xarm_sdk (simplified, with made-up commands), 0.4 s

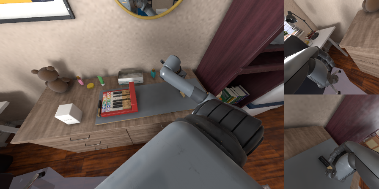R 370 -587 145, 1 0 -100, -17 -99 0, 21, tips 17 28 124, 25 66 125, 6 65 125, -13 40 66. L 437 456 177, 2 -1 -100, -90 -43 -2, 23, tips 17 -27 124, 25 -67 125, 6 -67 125, -14 -68 121. Base. Head -38 52. Camera 109 -81 649, 49 -36 -79, -61 -79 -2
right.set_servo_cartesian([370.3, -586.8, 145.1, 180.0, -0.5, -9.7])
right.set_gripper_position(186)
right.move_thumb(16.8, 28.0, 123.6)
right.move_index(25.2, 65.9, 125.1)
right.move_middle(5.6, 65.2, 124.6)
right.move_ring(-13.1, 40.5, 66.4)
left.set_servo_cartesian([436.8, 455.6, 177.1, -179.1, -1.0, -64.4])
left.set_gripper_position(207)
left.move_thumb(17.2, -26.9, 123.7)
left.move_index(25.3, -66.8, 124.5)
left.move_middle(5.6, -66.7, 124.6)
left.move_ring(-14.4, -67.6, 121.1)
base.move(0.0, 0.0, 0.0)
head.move(-37.5, 51.7)

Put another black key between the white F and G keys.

right.set_servo_cartesian([349.4, -650.6, 92.7, 180.1, -0.9, -21.4])
right.move_thumb(16.5, 27.5, 123.6)
right.move_index(25.0, 66.4, 124.4)
right.move_middle(5.6, 65.3, 124.6)
right.move_ring(-13.3, 40.5, 66.5)
left.set_servo_cartesian([437.1, 455.3, 177.3, -179.1, -1.0, -64.4])
left.set_gripper_position(208)
left.move_thumb(17.2, -26.6, 123.7)
left.move_index(25.4, -66.5, 124.9)
left.move_middle(5.6, -66.8, 124.7)
left.move_ring(-14.9, -68.0, 121.2)
base.move(0.1, 0.0, 0.0)
